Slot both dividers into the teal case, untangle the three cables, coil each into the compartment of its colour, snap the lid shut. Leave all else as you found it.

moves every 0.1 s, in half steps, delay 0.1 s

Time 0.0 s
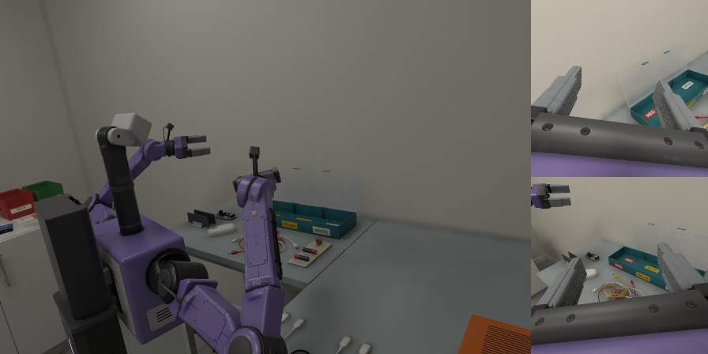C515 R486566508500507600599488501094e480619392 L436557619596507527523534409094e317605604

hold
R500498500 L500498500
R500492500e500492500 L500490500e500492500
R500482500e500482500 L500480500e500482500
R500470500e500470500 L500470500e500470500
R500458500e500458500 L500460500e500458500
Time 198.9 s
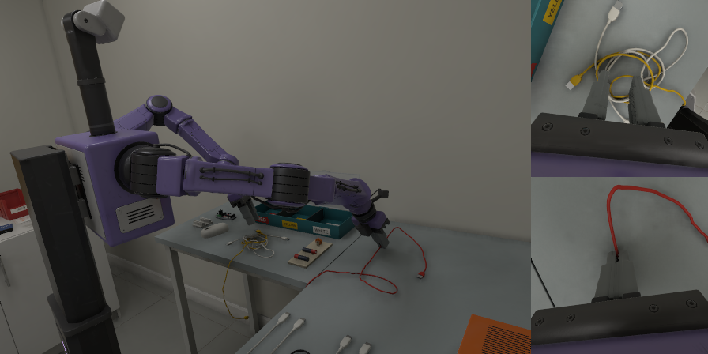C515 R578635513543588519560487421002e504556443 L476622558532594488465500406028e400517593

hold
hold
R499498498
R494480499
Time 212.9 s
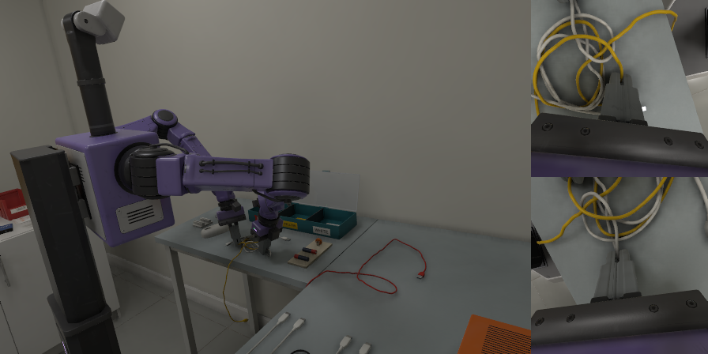C515 R482639533478593530580500560003e505551442 L459639550512596476404505473003e401530597

hold
hold
L487484509499496498500
L476468522496494498500
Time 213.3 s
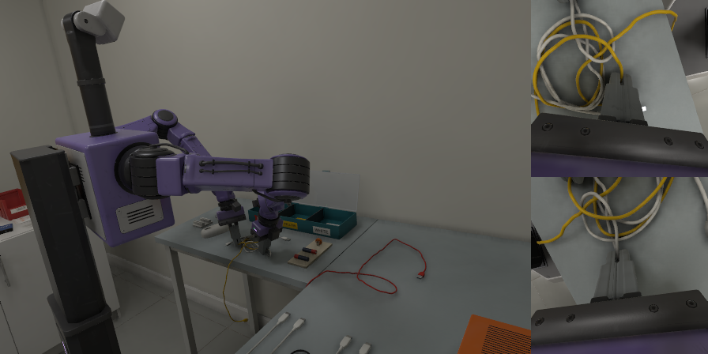C515 R482639533478593530580500560003e505551442 L459639550512596476404505473003e401530597

L465452533493490497500
L461442541493490497500
L460438547492488496500
L463436551491486494500e411464535
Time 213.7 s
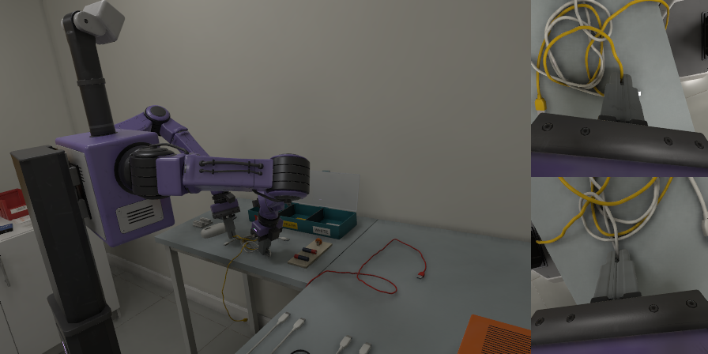C515 R482639533478593530580500560003e505551442 L454632555515596474405506468003e393526602

L468438555490484493500
L473438559491482491500
L476438559490482490500
L480438561490482490500
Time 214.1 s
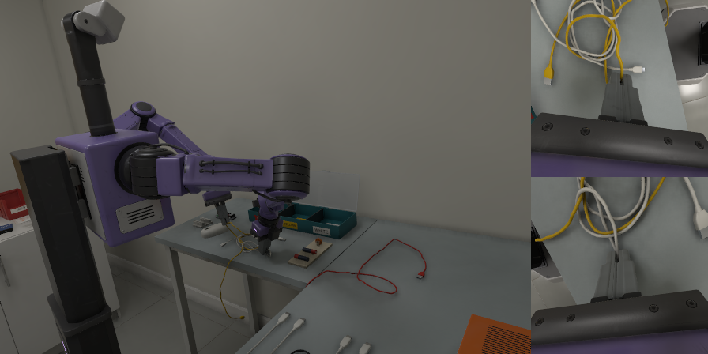C515 R482639533478593530580500560003e505551442 L449622564521593471409508460003e379521607

L481440566490482490500
L481444569490482490500
L484450573490482490500
L484456576490482490500
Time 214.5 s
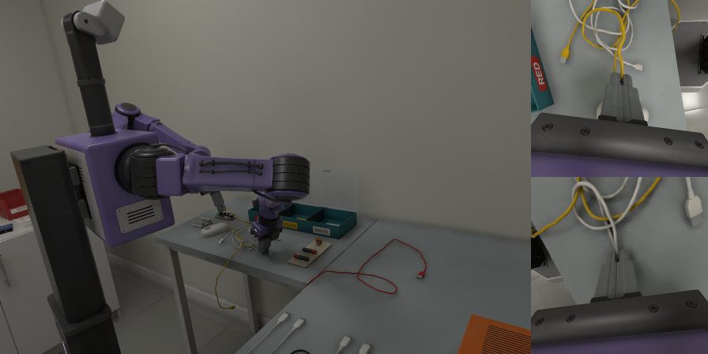C515 R482639533478593530580500560003e505551442 L447613574529590469414511451003e363520611

L487462581491482491500
L488468583491482491500
L489472580491484491500
L490476571491486491500
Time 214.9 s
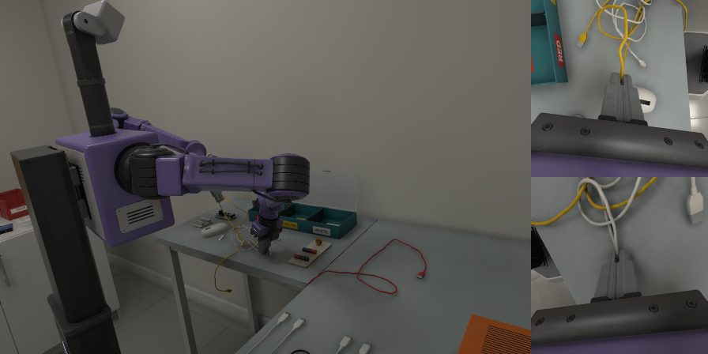C515 R482639533478593530580500560003e505551442 L445607586537587467419512442003e350523612

L493482552494490495500
hold
hold
hold
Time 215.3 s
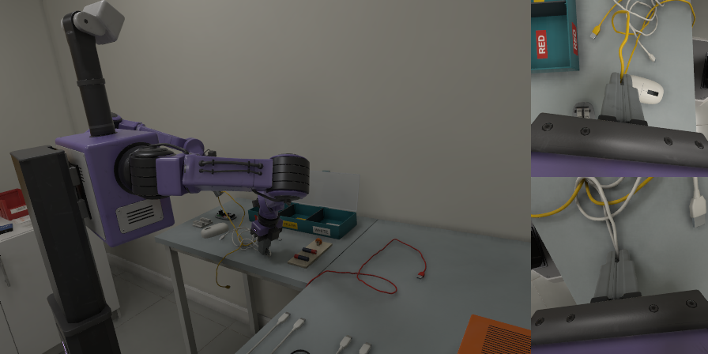C515 R482639533478593530580500560003e505551442 L443604594541585466423513437003e343526612

hold
hold
hold
hold
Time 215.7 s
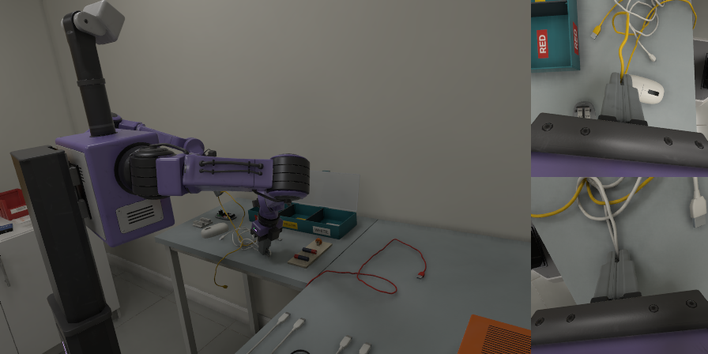C515 R482639533478593530580500560003e505551442 L444604594541585466423513437003e343526612

hold
hold
hold
hold
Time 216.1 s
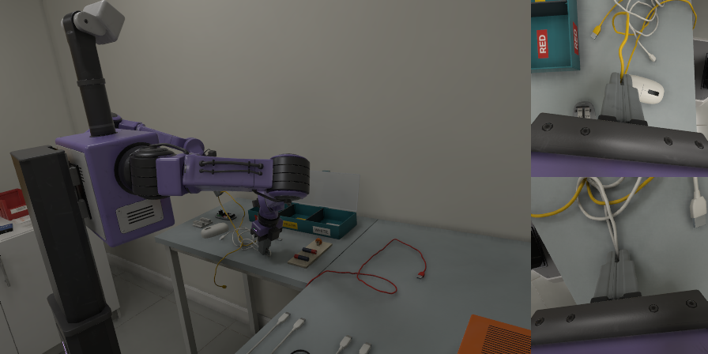C515 R482639533478593530580500560003e505551442 L444604594541585466423513437003e343526612

hold
L495484516496500498500
L489468533491502494500
L483452552487504492500
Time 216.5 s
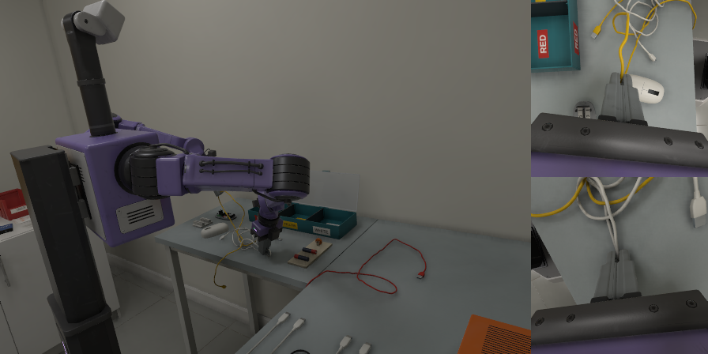C515 R482639533478593530580500560003e505551442 L443603595542584466423512437003e343526612

L479444560486506491500
L479440562483506490500
L480438564483506490500
L480438564481506491500
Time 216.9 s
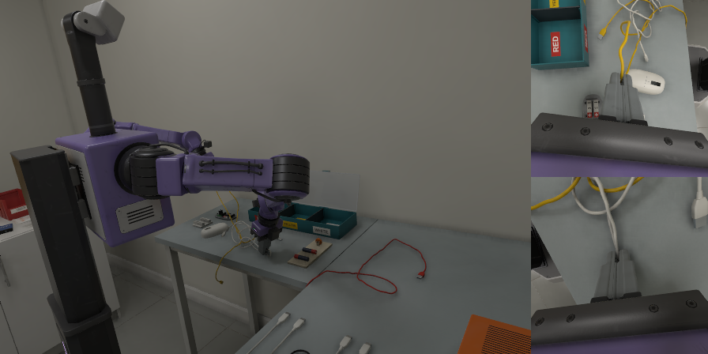C515 R482639533478593530580500560003e505551442 L440595604545579458422511438003e337528611

L478438565483506490500
L479440562483506490500
L481446556484506492500
L487460539488504494500
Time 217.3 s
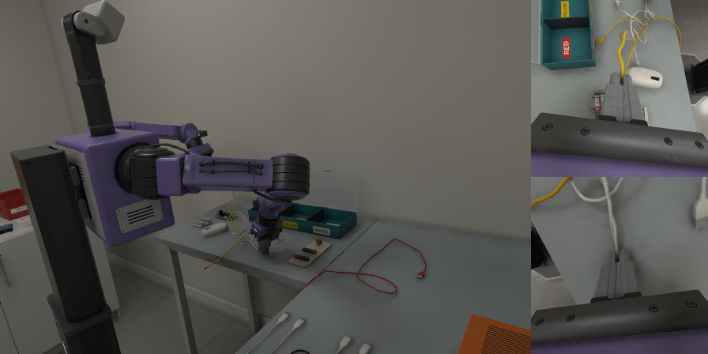C515 R482639533478593530580500560003e505551442 L437586614547573450421510440003e335529611

hold
hold
hold
hold
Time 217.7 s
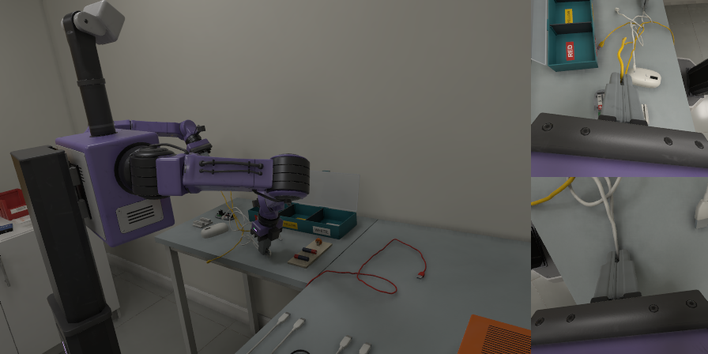C515 R482639533478593530580500560003e505551442 L436582618548569446420509441003e336529611

hold
hold
hold
hold
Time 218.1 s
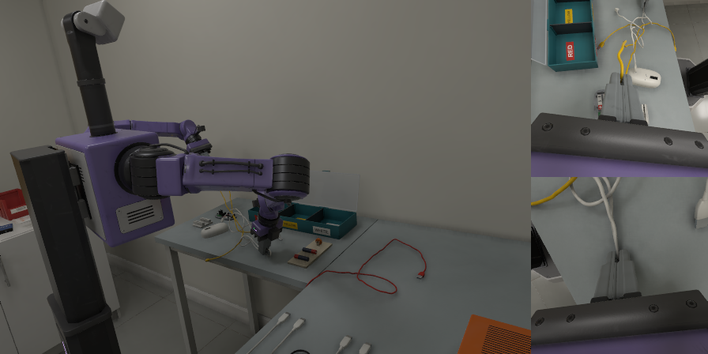C515 R482639533478593530580500560003e505551442 L436582618548569446420509441003e336529611

hold
hold
hold
hold
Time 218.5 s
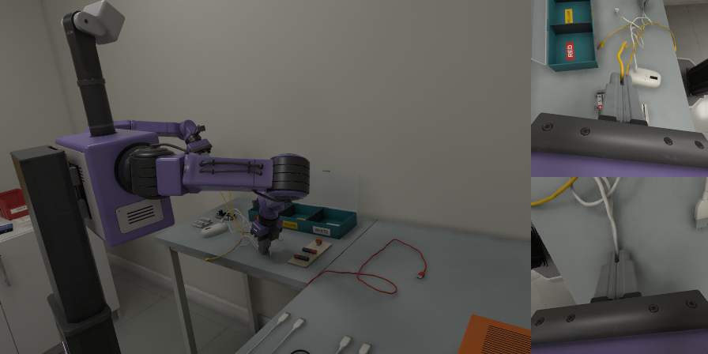C515 R482639533478593530580500560003e505551442 L436582618548569446420509441003e336529611

R502494489 L497482502
R503488480 L495462506501500502500
R503484470 L493440510502500503500
R505484466 L491428511
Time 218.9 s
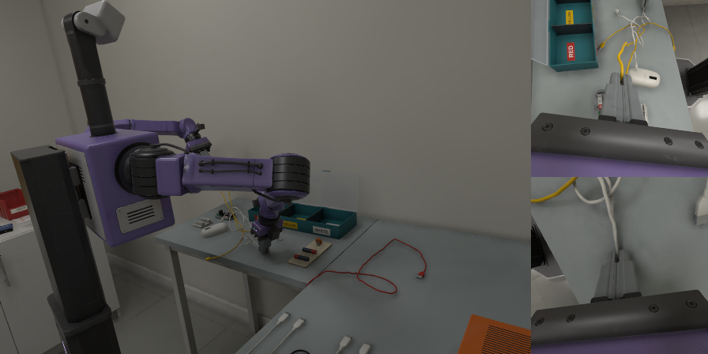C515 R482638532478593530580500560003e505551441 L435579619547570446420508441003e335529611

R504484465 L491424511504502505500
R505484466 L491422511
R502488476 L491422511504502505500
L491420511
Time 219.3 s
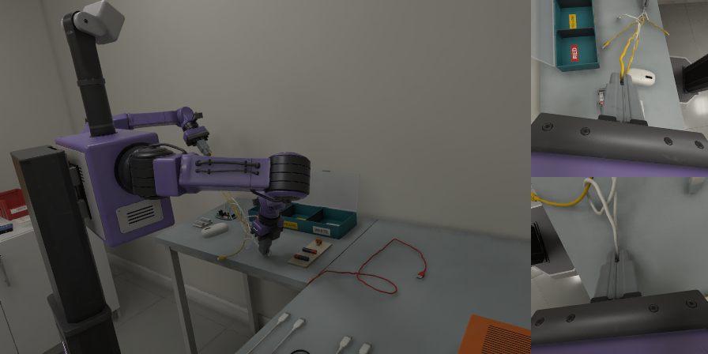C515 R483636526478593530580500560003e505549435 L434567620546572447419508441003e335526610

R500498493 L491420514502502503500
L489420513502502503500
L491426511501500504500
L493432510501500504500
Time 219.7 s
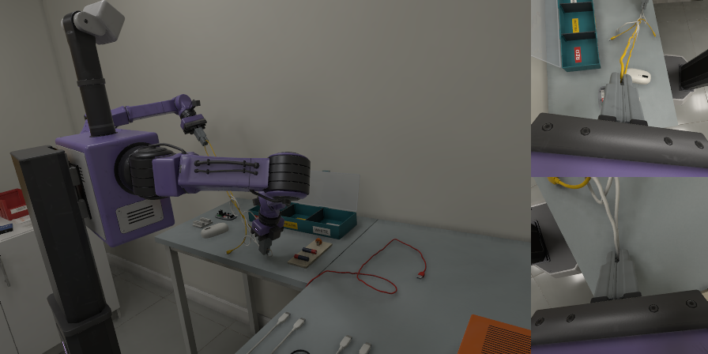C515 R483635525478593530580500560003e505549433 L433555623544573448419507442003e336522609

L495452506
L496472505501500502500
hold
hold
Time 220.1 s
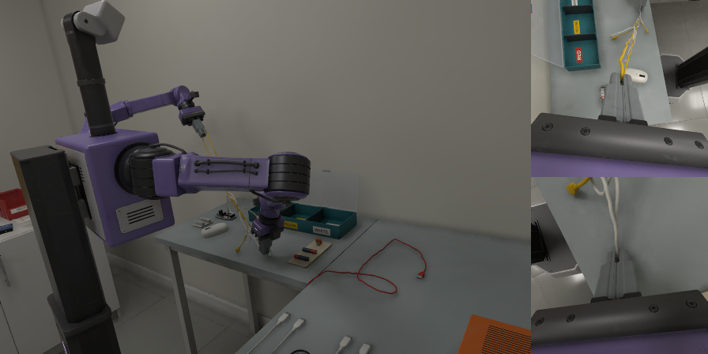C515 R483635525478593530580500560003e505549433 L432548624543574448419506442003e338519608

hold
hold
hold
hold
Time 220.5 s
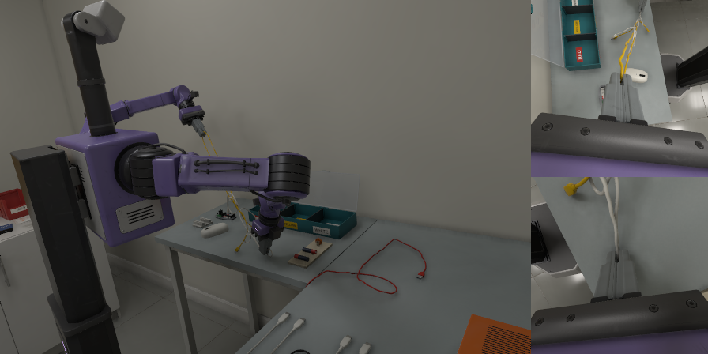C515 R483635525478593530580500560003e505549433 L432548624543574448419506442003e338518608

hold
hold
hold
hold
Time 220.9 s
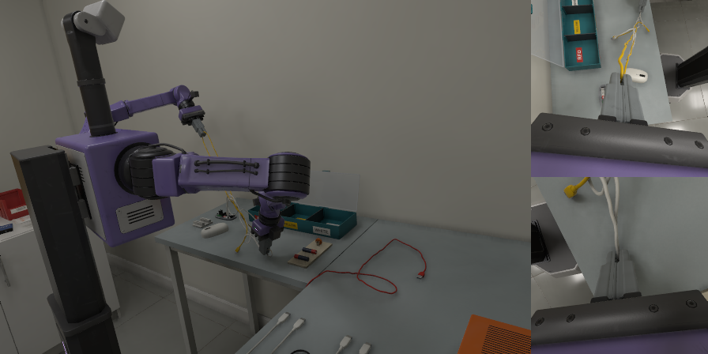C515 R483635525478593530580500560003e505549433 L432548624543574448419506442003e338518608

hold
hold
hold
hold
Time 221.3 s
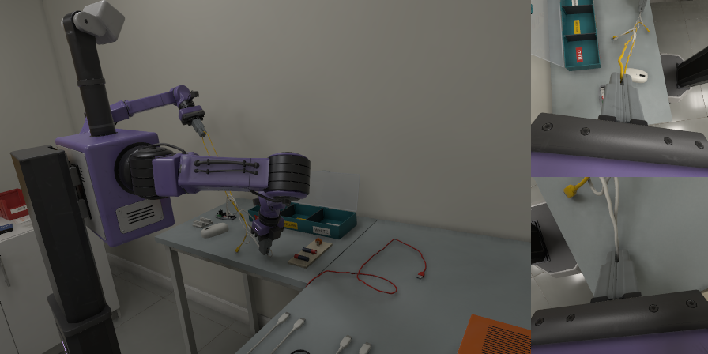C515 R483635525478593530580500560003e505549433 L432548624543574448419506442003e338518608

hold
hold
hold
hold
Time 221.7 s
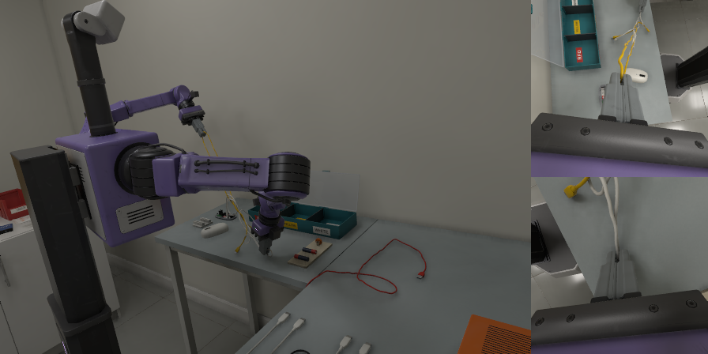C515 R483635525478593530580500560003e505549433 L432548624543574448419506442003e338518608

hold
hold
hold
hold
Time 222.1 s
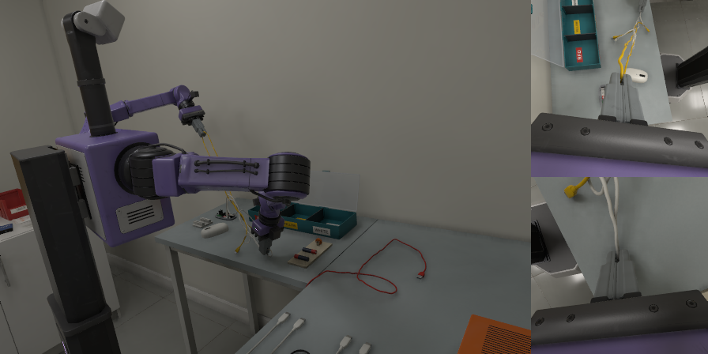C515 R483635525478593530580500560003e505549433 L432548624543574448419506442003e338518608

hold
hold
hold
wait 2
R502500499 L500496500
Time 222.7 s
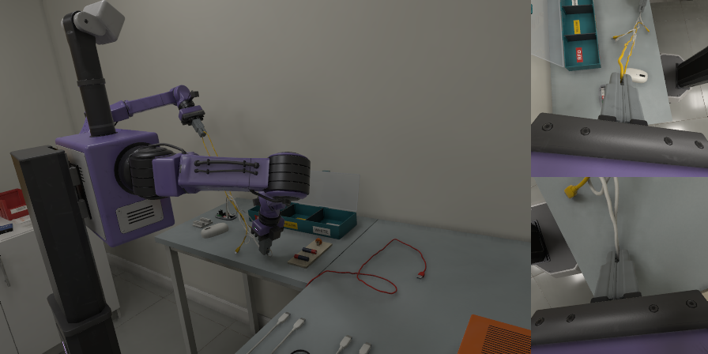C515 R483635525478593530580500560003e505549433 L432548624543574448419506442003e338518608

R504498495 L498492501
R507498490 L498488504
R508496487 L496486505
R507496485 L495486506
R507496485 L495484506
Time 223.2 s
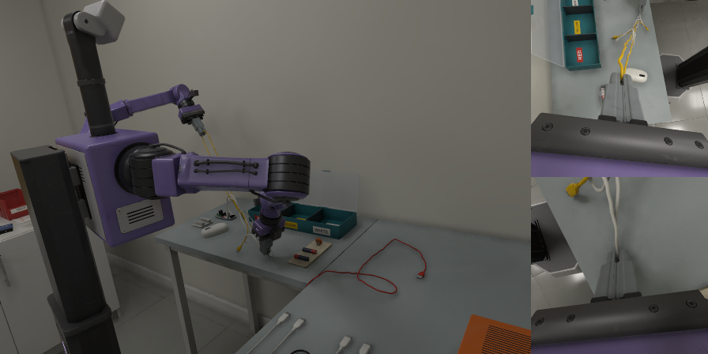C515 R484635524478593530580500560003e504548432 L432547624543574448419506442003e338518608

R508498484 L495484506
R509498486 L496484505
R508498487 L496486505
R508496487 L496486505
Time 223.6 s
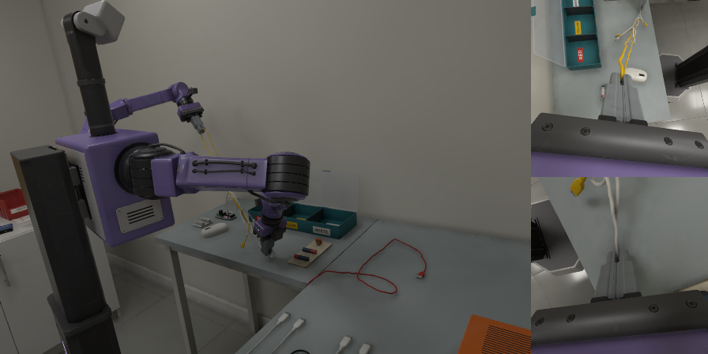C515 R485635522478593530580500560003e504548430 L431544625543574448419506442003e338517608

R507496485 L495486506
R508496484 L495484506
R507498485 L495484506
R508498484 L496484505
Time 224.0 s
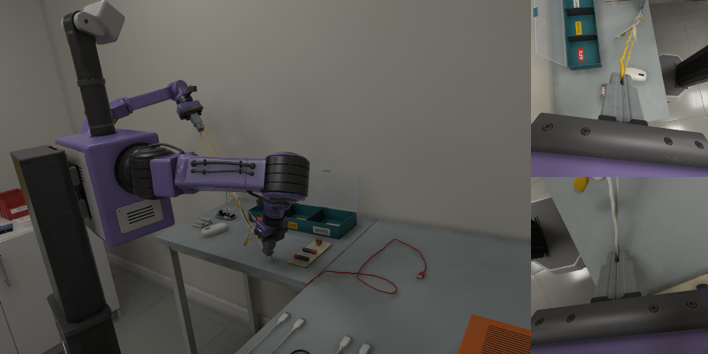C515 R486634520478593530580500560003e503547427 L430542626543574448419506442003e339516608

R509498486 L496484505
R509498486 L497486507
R508496487 L496486508
R507496485 L495486506
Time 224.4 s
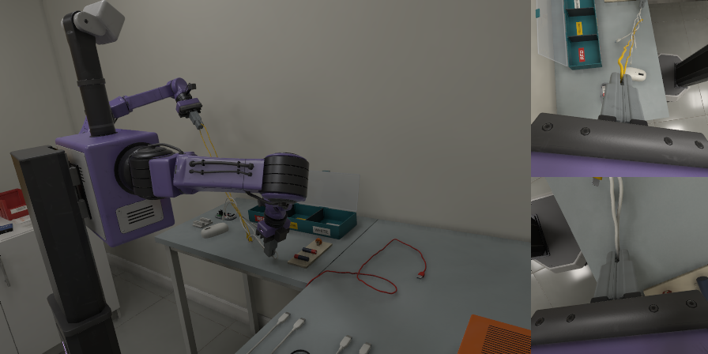C515 R487634518478593530580500560003e503547425 L430540627543574448419506442003e339516608

R507496485 L495484506
R507498485 L496484505
R507498485 L496484505
R508498487 L496486505
